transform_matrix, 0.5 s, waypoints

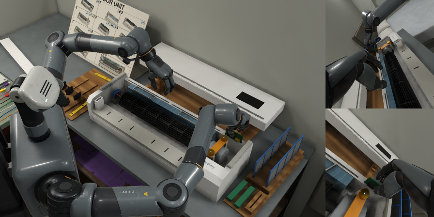R 741 -16 159, 7 0 -100, 84 54 6, 20, tips 17 28 123, 25 65 125, 6 65 124, -13 40 66. L 515 209 255, 3 0 -100, -66 75 -2, 35, tips 17 -21 124, 26 -73 125, 6 -73 124, -13 -41 66. Base. Camera 172 -793 1165, 24 68 -69, 94 -33 0
right matrix: -0.542 0.837 0.074 0.741 0.840 0.543 0.002 -0.016 -0.039 0.063 -0.997 0.159; gripper: 0.020; thumb: 0.017 0.028 0.123; index: 0.025 0.065 0.125; middle: 0.006 0.065 0.124; ring: -0.013 0.040 0.066
left matrix: -0.750 -0.661 0.033 0.515 -0.661 0.750 0.002 0.209 -0.026 -0.020 -0.999 0.255; gripper: 0.035; thumb: 0.017 -0.021 0.124; index: 0.026 -0.073 0.125; middle: 0.006 -0.073 0.124; ring: -0.013 -0.041 0.066
base: 0.000 0.000 0.000

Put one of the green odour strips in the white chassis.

right matrix: -0.542 0.837 0.075 0.741 0.840 0.543 0.002 -0.017 -0.039 0.064 -0.997 0.232; index: 0.025 0.064 0.125
left matrix: -0.750 -0.661 0.033 0.514 -0.661 0.750 0.002 0.209 -0.026 -0.020 -0.999 0.255; gripper: 0.036; ring: -0.013 -0.041 0.067
